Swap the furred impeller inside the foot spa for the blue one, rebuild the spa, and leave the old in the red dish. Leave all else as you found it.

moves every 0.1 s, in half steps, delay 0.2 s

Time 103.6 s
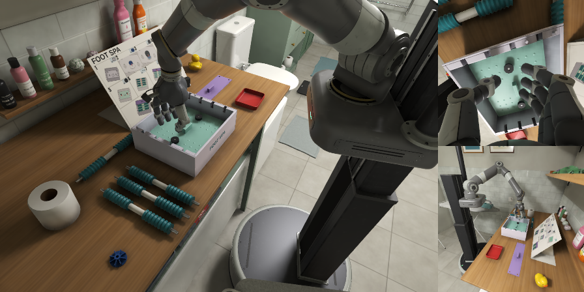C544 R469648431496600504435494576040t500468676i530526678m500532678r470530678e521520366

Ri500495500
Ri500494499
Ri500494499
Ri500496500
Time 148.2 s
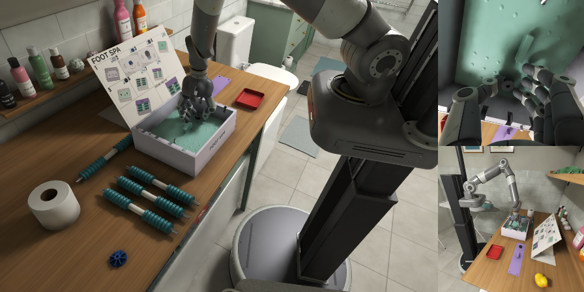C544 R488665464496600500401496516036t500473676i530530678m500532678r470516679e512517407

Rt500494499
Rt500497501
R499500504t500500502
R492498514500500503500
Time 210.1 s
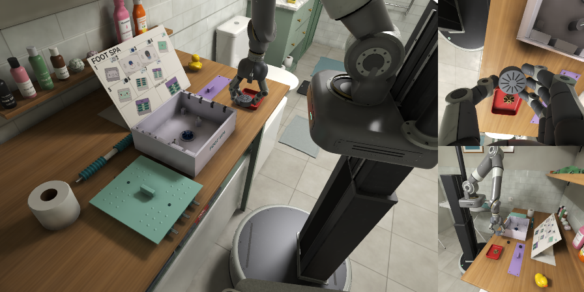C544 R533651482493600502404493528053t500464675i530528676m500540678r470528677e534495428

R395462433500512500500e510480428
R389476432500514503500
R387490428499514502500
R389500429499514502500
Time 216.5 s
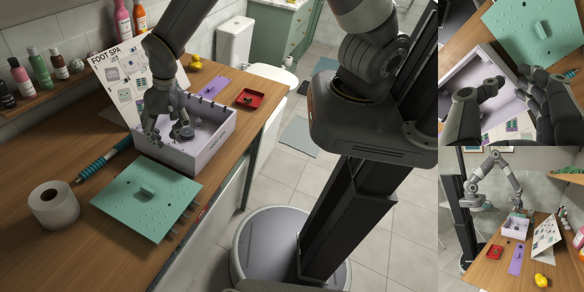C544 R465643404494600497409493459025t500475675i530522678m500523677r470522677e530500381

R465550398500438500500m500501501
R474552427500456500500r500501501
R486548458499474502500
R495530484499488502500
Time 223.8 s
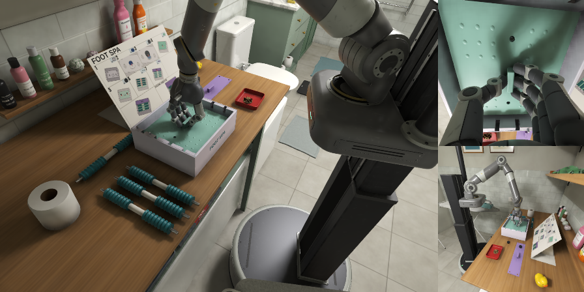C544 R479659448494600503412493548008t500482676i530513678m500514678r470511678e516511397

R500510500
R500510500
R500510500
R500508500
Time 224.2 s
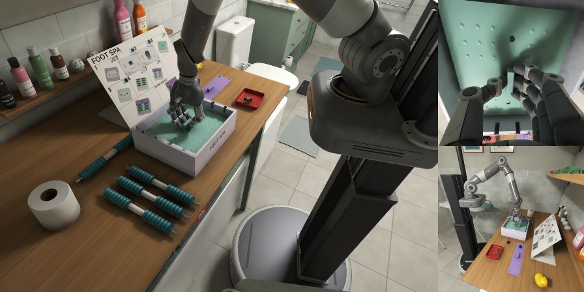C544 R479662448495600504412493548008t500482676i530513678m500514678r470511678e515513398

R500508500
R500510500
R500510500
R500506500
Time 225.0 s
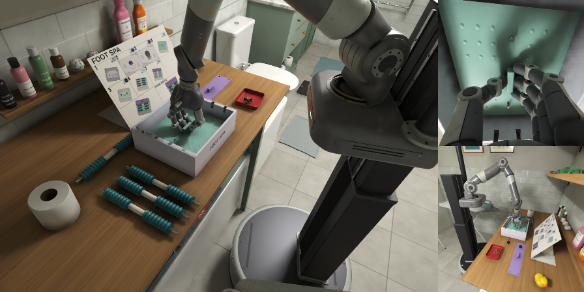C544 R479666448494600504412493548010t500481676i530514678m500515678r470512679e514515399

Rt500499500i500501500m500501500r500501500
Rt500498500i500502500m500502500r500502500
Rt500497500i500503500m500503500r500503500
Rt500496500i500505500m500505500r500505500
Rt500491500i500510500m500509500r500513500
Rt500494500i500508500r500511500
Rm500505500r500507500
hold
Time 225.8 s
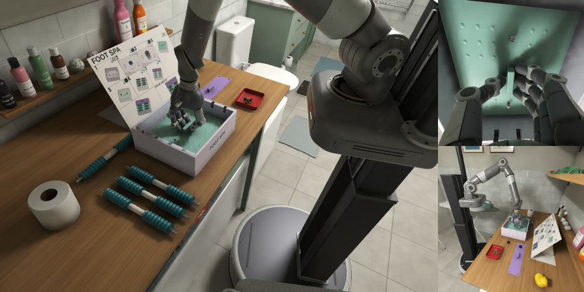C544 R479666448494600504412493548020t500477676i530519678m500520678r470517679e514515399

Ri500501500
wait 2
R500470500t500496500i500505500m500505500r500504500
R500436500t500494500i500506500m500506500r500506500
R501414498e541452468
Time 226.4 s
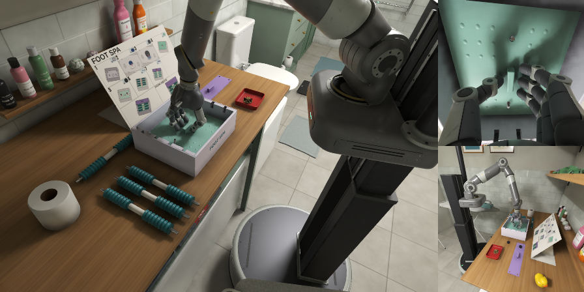C544 R479666448494600504412493548028t500473676i530524678m500524678r470524679e514515399

R503412502e542454469
R508428513
R518450530500498500500
R540466561500494497500
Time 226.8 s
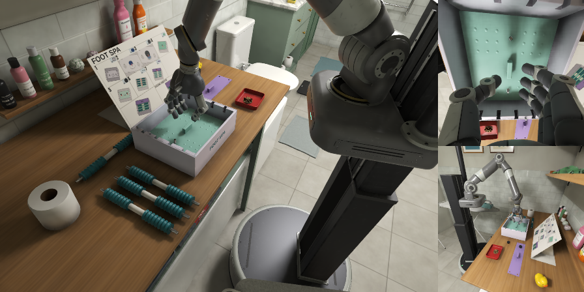C544 R480647449494600504412493548039t500467676i530530678m500530678r470530679e524503394

R560474588498492496500
R570486601497490498500
R572500605497490498500e502496578
R571514603500490497500
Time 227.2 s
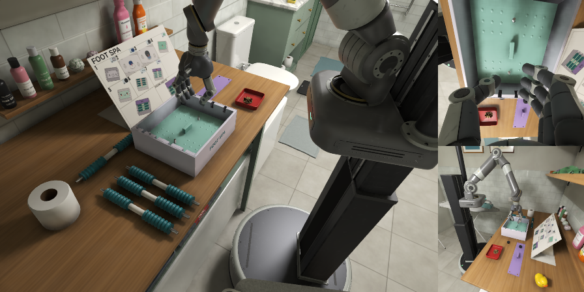C544 R488640461495600503410494544040t500467676i530530678m500530678r470530679e527498402

R567528601500492497500
R563548593500492497500
R554564579500492497500
R533578549
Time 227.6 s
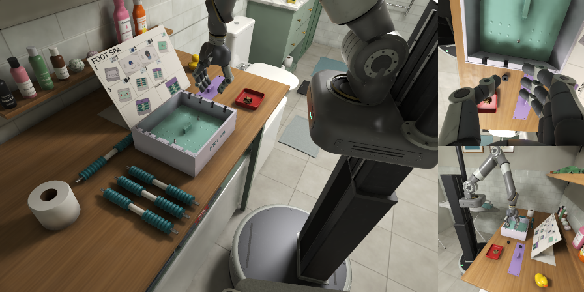C544 R504643484496600501407496537040t500467676i530530678m500530678r470530679e527500421

R516586522e477556555
R505578506502500501500e479552539
R500562500e484538528
R500534500
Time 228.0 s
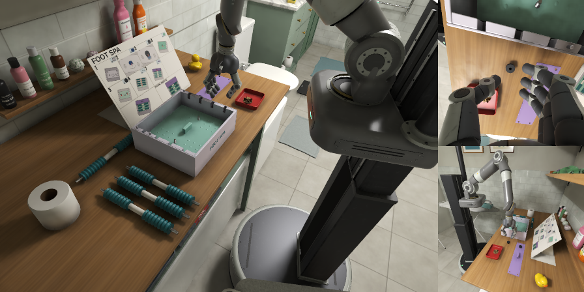C544 R512662496498600500406498534040t500467676i530530678m500530678r470530679e522514440

hold
hold
hold
R498522499500498500500
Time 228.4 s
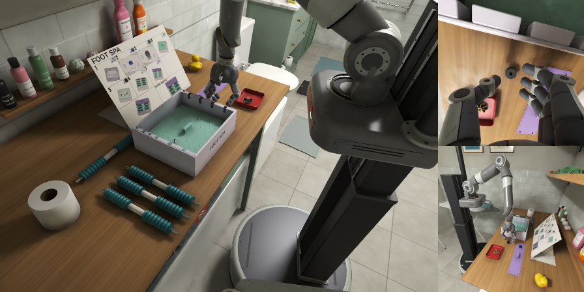C544 R512668496498600500406498534040t500467676i530530678m500530678r470530679e521517442

R498542499500496500500
R497542500
R497530500
R500516500
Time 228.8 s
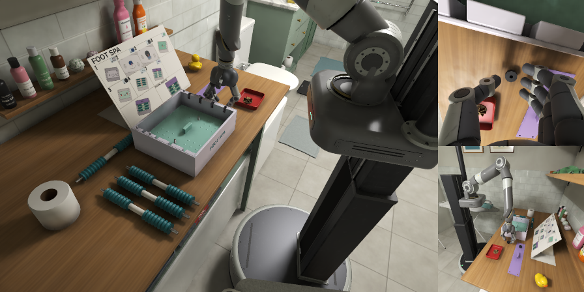C544 R512673496498600500405498532040t500467676i530530678m500530678r470530679e520520445

hold
hold
hold
Rt500508500m500494501r500495501
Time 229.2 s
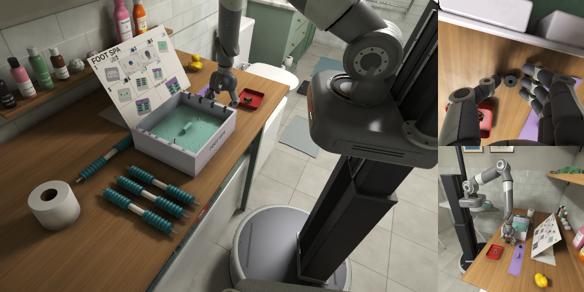C544 R512677496497600501405497532040t500467676i530530678m500530678r470530679e519523447

Rm500490497
Rm500490497r500494500
Rm500490497r500493499
Rt500503499m500490496r500492499
Rt500505498m500490496r500493499
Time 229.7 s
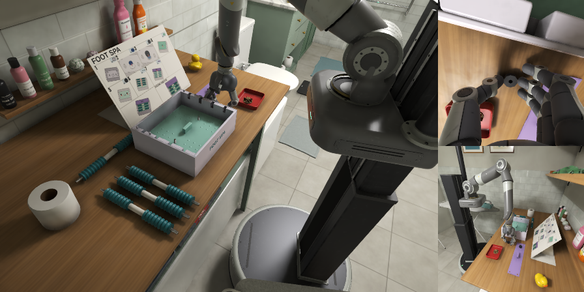C544 R512677496497600501405497532026t500473677i530530678m500522676r470525679e519522447

Rt500507497r500495499
Rt500509497
Rt500511496r500498500
Rt500512496
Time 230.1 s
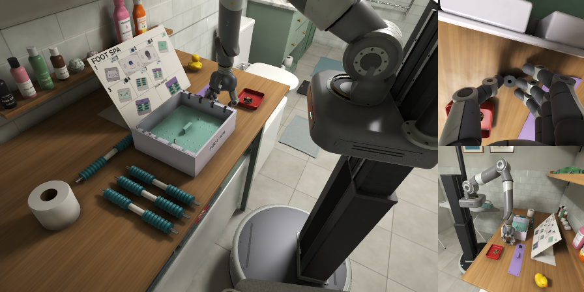C544 R512677496497600501405497532024t500473676i530530678m500520675r470518678e519522447

hold
hold
R500474500
R500444500
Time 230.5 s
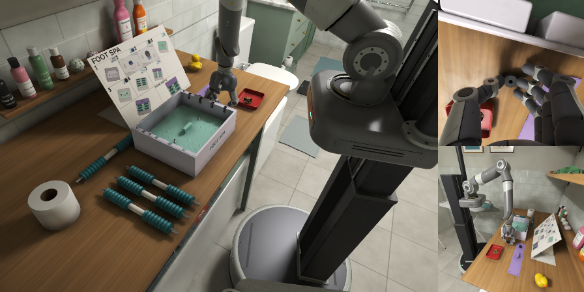C544 R512677496497600501405497532023t500476675i530530678m500522676r470517678e519522447

R501414498e516444455
R503396500e521436444
R500402497
R495422494
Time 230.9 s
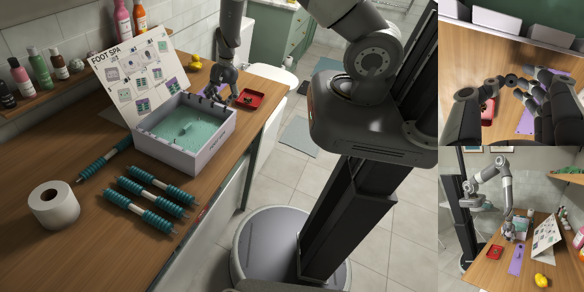C544 R512663496497600501405497532023t500476675i530530678m500523676r470516678e523511438

R477444474498494499500
R457456447498490499500
R440468419498488499500
R429480404498486499500e493488425
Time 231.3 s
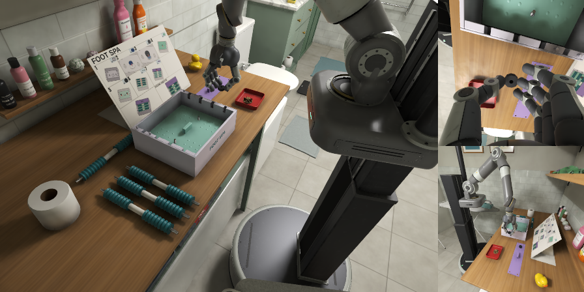C544 R508647492496600500404496529023t500476675i530530678m500523676r470516678e527501428

R431494405498486499500
R436506414498486499500
R454518441498490499500
R475524470
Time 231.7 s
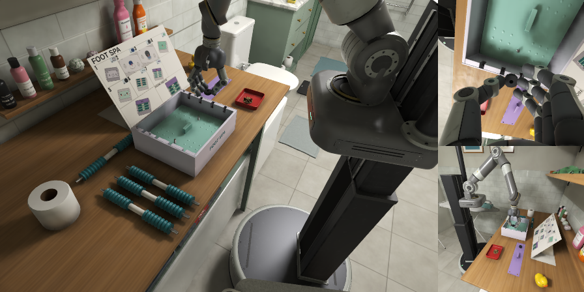C544 R494643471497600499402497519023t500476675i530530678m500523676r470516678e526500413

R491516489499498502500
R498504499
hold
hold
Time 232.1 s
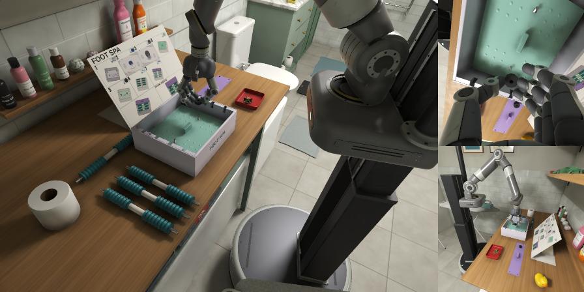C544 R488647465497600499401498516023t500477675i530530678m500523676r470516678e524502412

R501510498
R504520498
R504538501
R502552501
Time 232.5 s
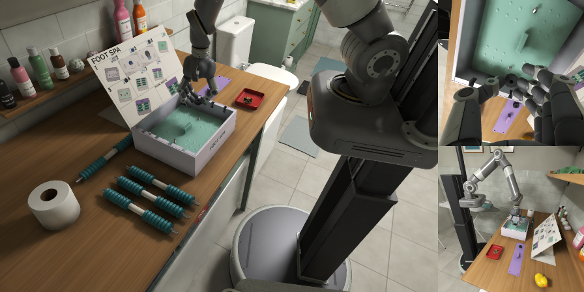C544 R489648465497600499401497516023t500477675i530530678m500523676r470516678e523502412

R500554500502500501500e477532515
R499542502e482526511
R500522500e491514509
Re498502503
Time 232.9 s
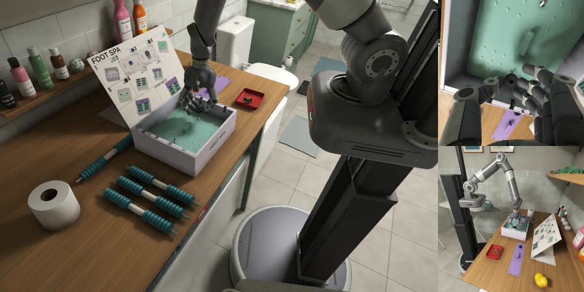C544 R489659465497600499401497516023t500477675i530530678m500523676r470516678e518510416

hold
hold
R500508500499500502500
R499516502497500500500
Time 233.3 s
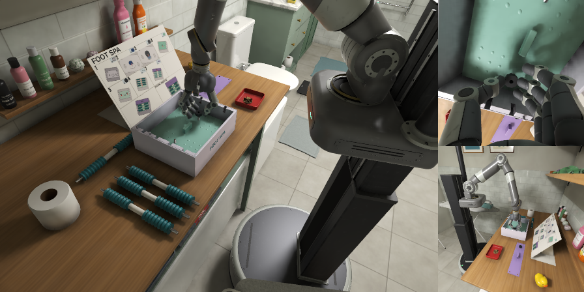C544 R489661465497600499401497516023t500477675i530530678m500523676r470516678e518510416

R500520503497500500500
R500518500
R501510498
hold
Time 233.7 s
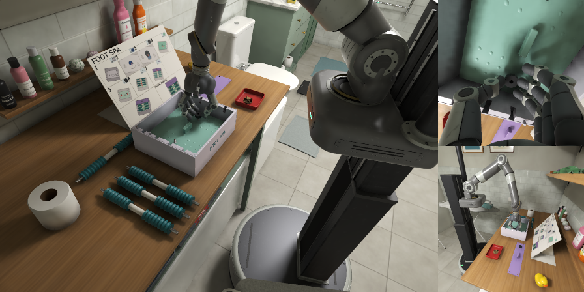C544 R489664465496600498401497516023t500477675i530530678m500523676r470516678e517512419

hold
hold
Rt500490500m500505499
Rt500491499m500504499
Rm500504499
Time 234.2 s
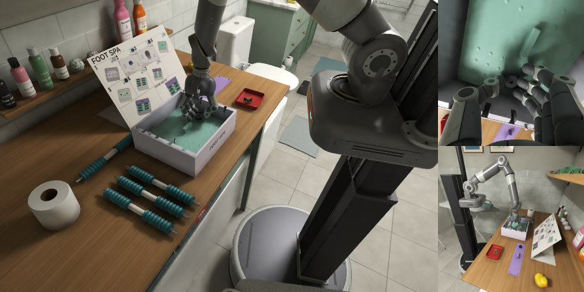C544 R489665465496600498401496516023t500477675i530530678m500523676r470516678e516512420

Rt500495500m500507500
Rt500499501m500507502
Rt500501501m500504502
hold
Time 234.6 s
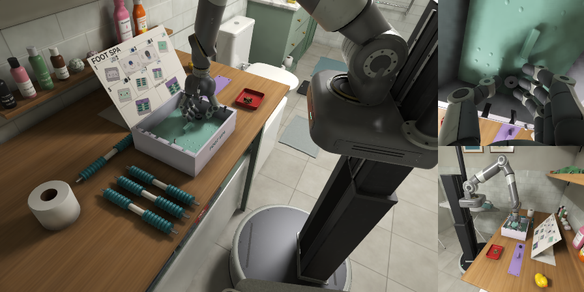C544 R489665465496600498401496516038t500468674i530530678m500529675r470516678e516512420

Rt500501501m500500502
hold
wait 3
R487498491503500502500
R476496482506500502500
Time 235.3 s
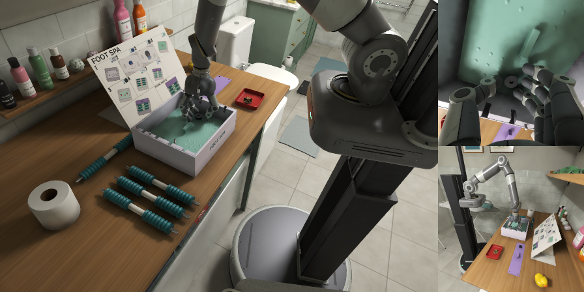C544 R489665465496600498401496516040t500469676i530530678m500532678r470516678e516512420

R474498481504500501500
R475500484
R473500490t500504499
R474500496t500506498
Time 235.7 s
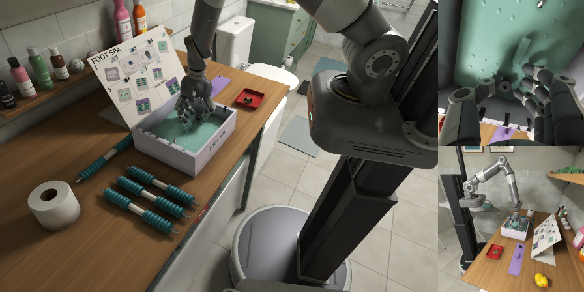C544 R484664461495600501401495516042t500467676i530530678m500532678r470516678e515513415

R474500506t500508498
R473500513t500509497
R479500522t500508498
R486500527t500504499
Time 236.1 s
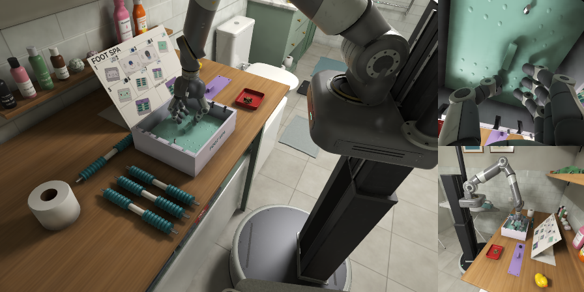C544 R478665461495600500401495516037t500472675i530530678m500532678r470516678e513515413

R494502525t500497501
R497500525t500494502
R504500525t500491503e497506510
R510500524t500487503
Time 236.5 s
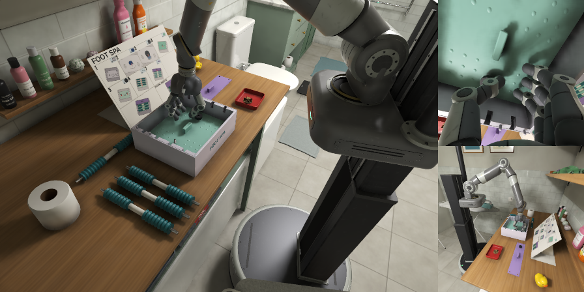C544 R476665467495600501401495516034t500475674i530530678m500532678r470516678e512517416

R516500519t500484503
R523502516t500482503
R531504512t500482503
R533504502t500483502
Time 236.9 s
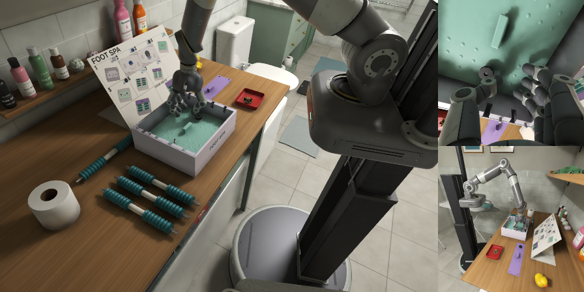C544 R477664472495600501401495516039t500470676i530530678m500532678r470516678e513518418

R530502490t500490501
R525500486t500504499
R520500483t500512498
R513500479t500513498
